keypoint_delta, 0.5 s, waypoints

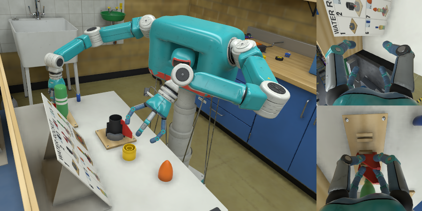R -467 674 1199, -1 100 0, 97 1 -26, 29, tips 0 -21 123, 21 0 123, 0 21 123, -21 0 123. L -15 463 667, -53 77 -35, 7 45 89, 82, tips 0 48 123, 47 0 123, 0 -48 123, -47 0 123. Base. Camera 1512, 4 48 87, 100 -9 0

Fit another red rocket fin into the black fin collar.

R499503500505500498496501501t500500500i500500500m500500500r500500500 L500500500500502504500498496t500500500i501500500m500500500r500500500 B500500500
